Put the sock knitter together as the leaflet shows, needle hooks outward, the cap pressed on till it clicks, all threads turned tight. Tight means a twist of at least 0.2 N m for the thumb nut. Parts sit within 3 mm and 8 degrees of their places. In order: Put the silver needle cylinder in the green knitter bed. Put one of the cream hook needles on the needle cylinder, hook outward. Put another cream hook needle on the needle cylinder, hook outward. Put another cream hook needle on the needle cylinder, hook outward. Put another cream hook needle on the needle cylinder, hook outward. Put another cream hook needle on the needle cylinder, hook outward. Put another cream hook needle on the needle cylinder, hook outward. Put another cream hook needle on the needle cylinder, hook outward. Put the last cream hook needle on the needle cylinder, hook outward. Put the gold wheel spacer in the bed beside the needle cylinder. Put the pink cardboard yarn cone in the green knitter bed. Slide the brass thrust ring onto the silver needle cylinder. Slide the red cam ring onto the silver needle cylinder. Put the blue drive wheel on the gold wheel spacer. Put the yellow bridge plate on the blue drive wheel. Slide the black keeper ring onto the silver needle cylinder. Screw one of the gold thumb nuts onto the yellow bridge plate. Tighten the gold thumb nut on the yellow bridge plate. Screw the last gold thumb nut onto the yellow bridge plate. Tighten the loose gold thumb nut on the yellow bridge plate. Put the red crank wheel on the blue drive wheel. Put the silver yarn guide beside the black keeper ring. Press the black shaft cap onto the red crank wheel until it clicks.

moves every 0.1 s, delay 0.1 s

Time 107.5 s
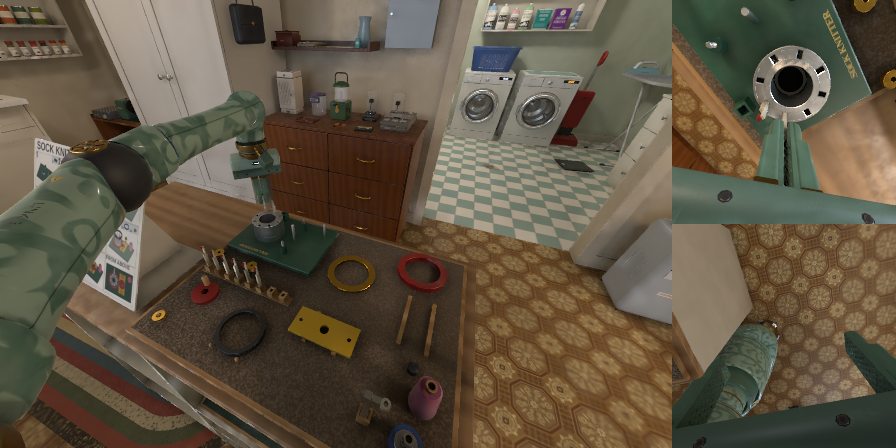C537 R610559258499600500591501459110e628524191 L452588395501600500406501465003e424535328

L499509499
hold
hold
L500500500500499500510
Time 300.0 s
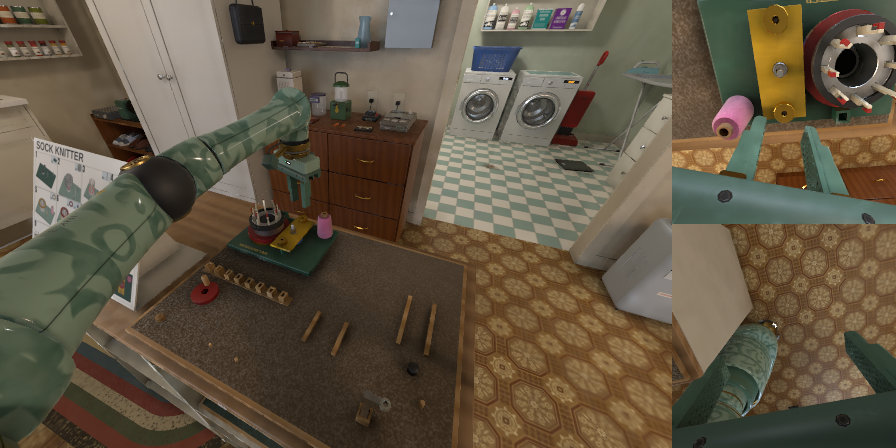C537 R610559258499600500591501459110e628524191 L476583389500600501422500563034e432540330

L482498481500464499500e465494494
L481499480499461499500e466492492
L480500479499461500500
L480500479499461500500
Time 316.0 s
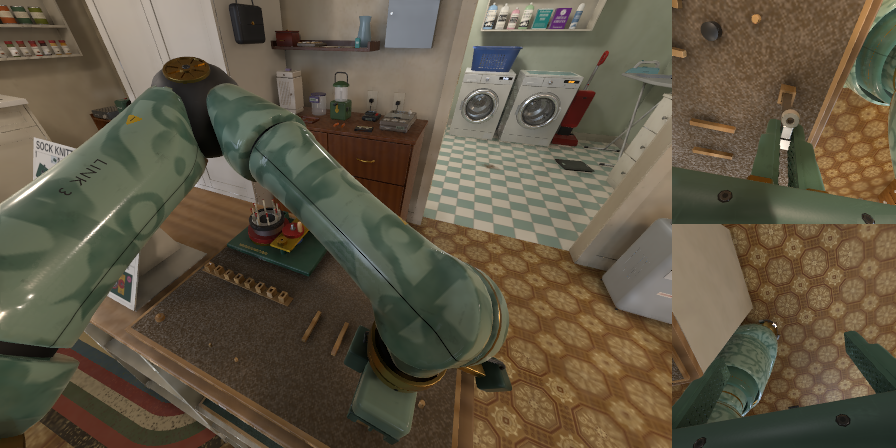C537 R610559258499600500591501459110e628524191 L508590284485599506458499409009e461512323

L488488529499511499500e465506510
L483489541499515499500e456512511
L480490546499517499500e453513508
L480489548500518499500e454515505
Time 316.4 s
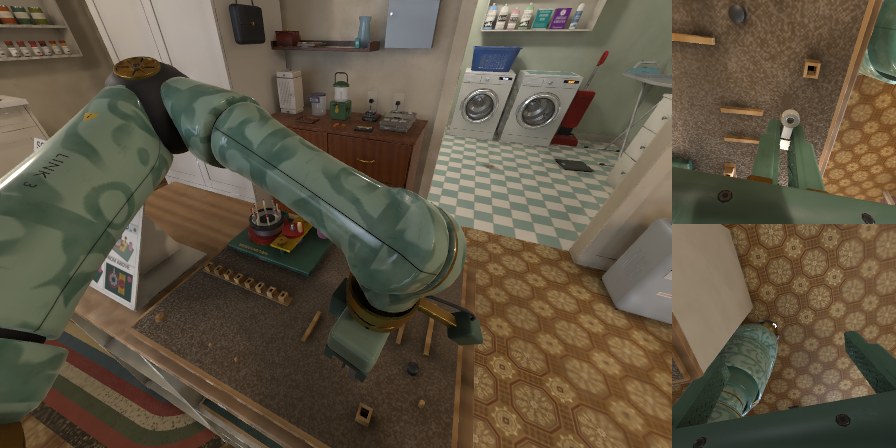C537 R610559258499600500591501459110e628524191 L503585296487599507444498417009e448514326

L481489549500518499500e458516502
L481490549500518500500
L480489549500519500500
L480489548501519499500
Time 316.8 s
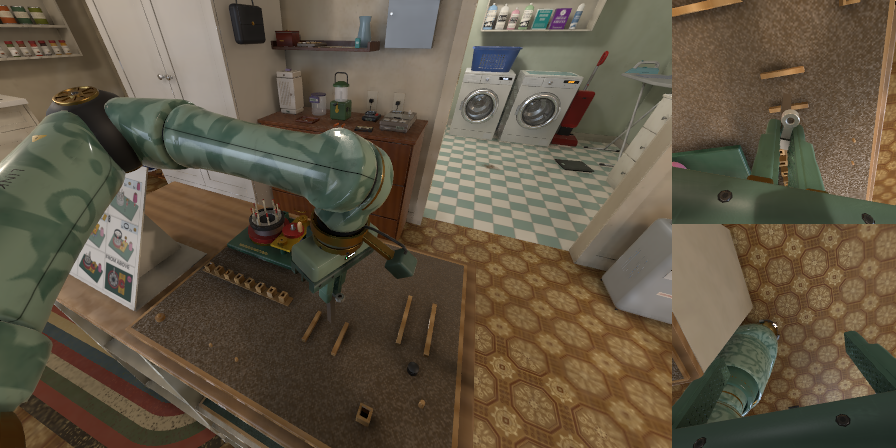C537 R610559258499600500591501459110e628524191 L495580317491599508424499435009e429521327

L480489548501518499500
L481489548501518500500
L481489548501518500500
L480489548501518500500
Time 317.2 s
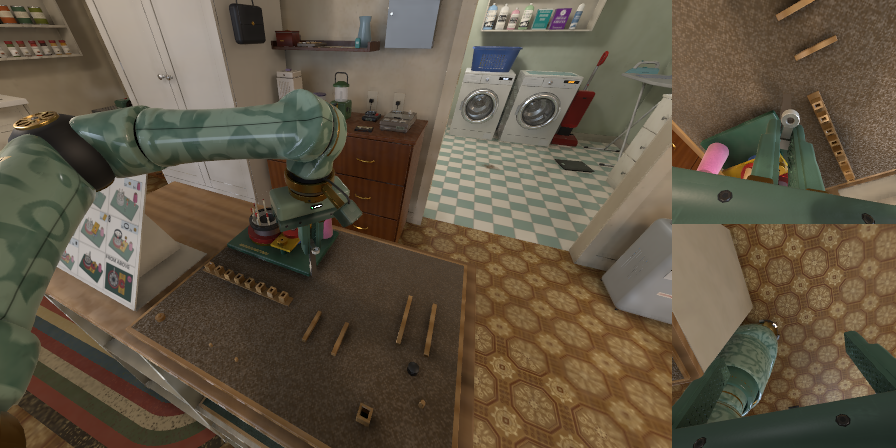C537 R610559258499600500591501459110e628524191 L486575341496599511407500463009e416528325

L480489549501518500500
L481490549502518499500
L481489548502519499500
L481489547502518500500
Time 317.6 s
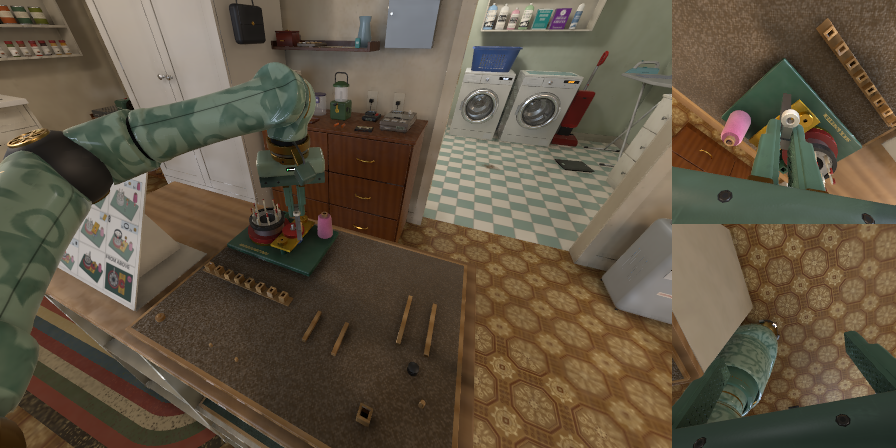C537 R610559258499600500591501459110e628524191 L477570363500599512401501490009e414532325

L482490545503517500500
L484492542503516500500
L486495538502514500500
L487498535502513500500
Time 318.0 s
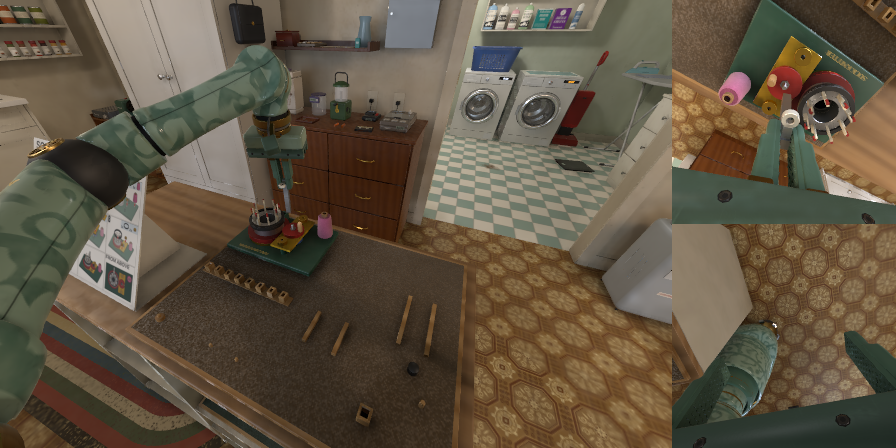C537 R610559258499600500591501459110e628524191 L471567381503599514401501513009e418534326

L486499538503514500500
L485500539503515500500
L488503531503512500500
L493506520503508500500
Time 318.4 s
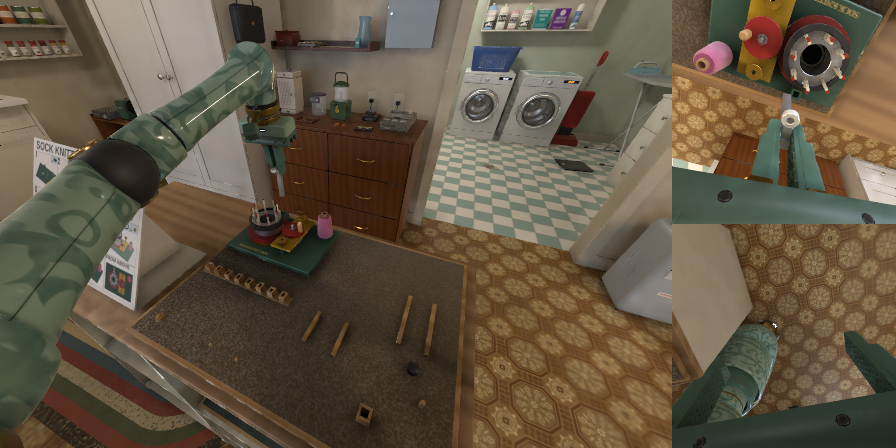C537 R610559258500600500591501459110e628524191 L464566398507599515406501534009e428535329

L497514511502504500500
L499522504501502501500
L501528501
L501529500
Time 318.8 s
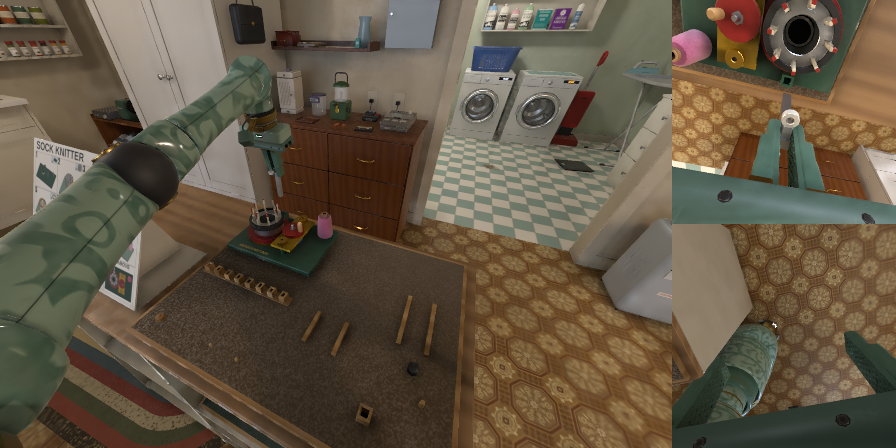C537 R610559258499600500591501459110e628524191 L462573404507598516409500542009e431537330

L500525500
L500518500
L500509499
L500503499
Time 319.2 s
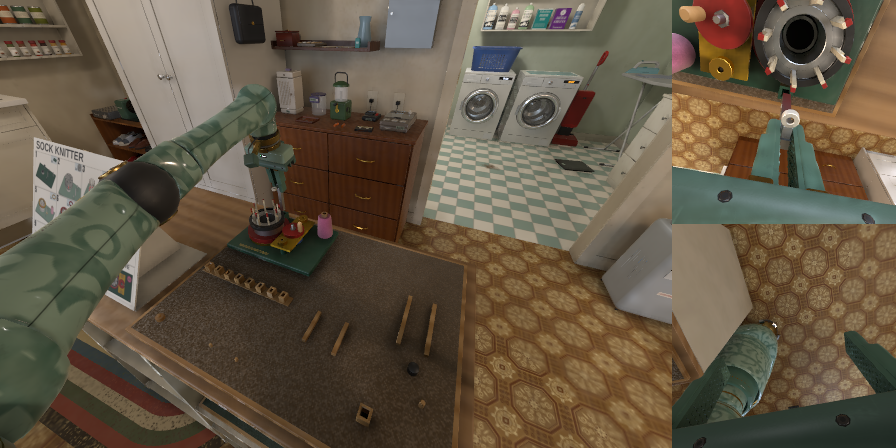C537 R610559258499600500591501459110e628524191 L462584404507598517409500542009e430543329

hold
hold
L500500500
L500502501501499500500
L501504500
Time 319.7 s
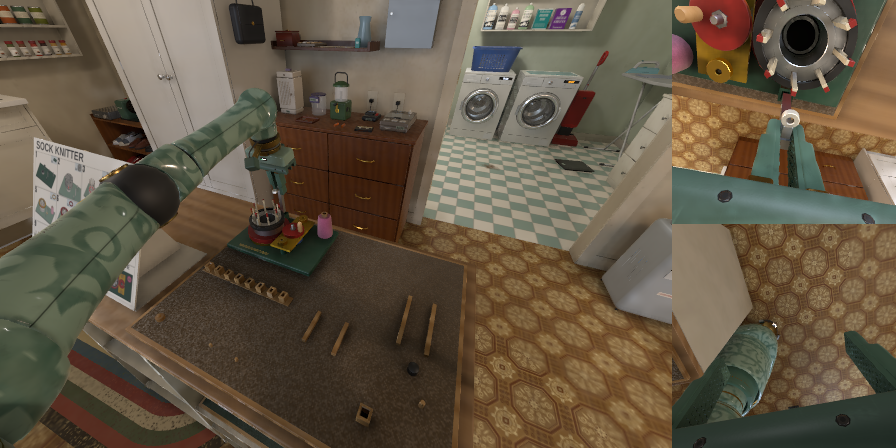C537 R610559258499600500591501459110e628524191 L462585404507598517409500542009e430544329

L500505499
hold
L499501500
hold
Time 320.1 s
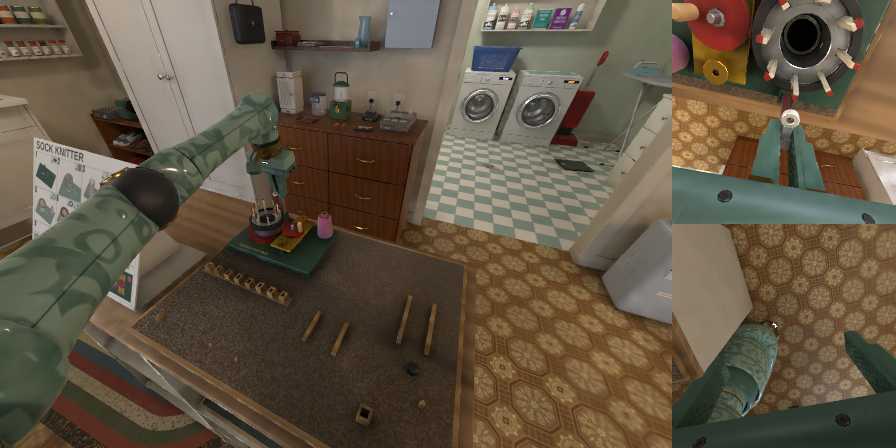C537 R610559258499600500591501459110e628524191 L462587404507598517409499541009e429545329

hold
L500504499
L500508499
L500509500
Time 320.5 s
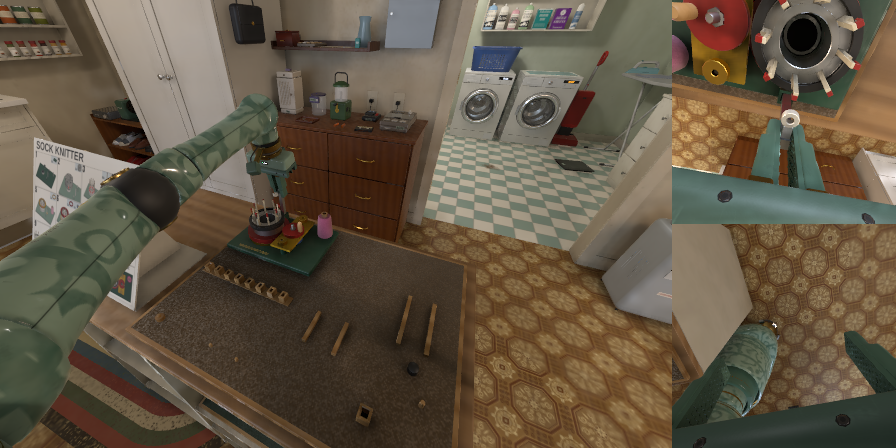C537 R610559258499600500591501459110e628524191 L462588404507598517409500541009e429546329

L500508500
L500505499
hold
L499500500
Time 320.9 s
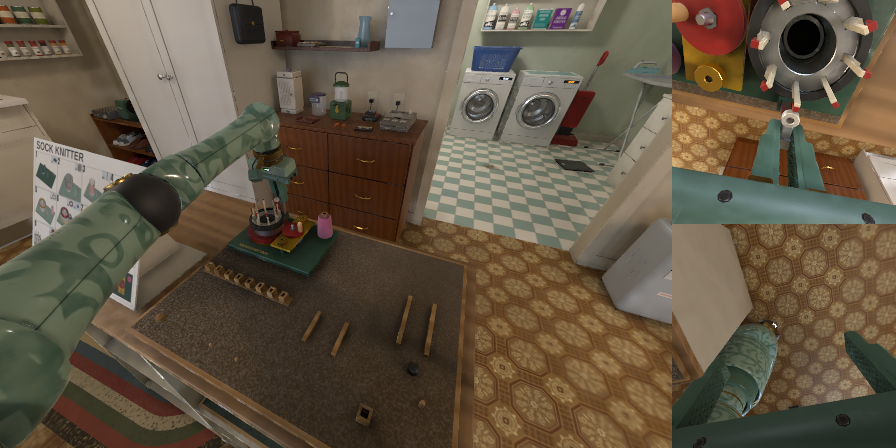C537 R610559258499600500591501459110e628524191 L462591404507598517409499541009e429547329

hold
hold
L500500500500500500513
hold
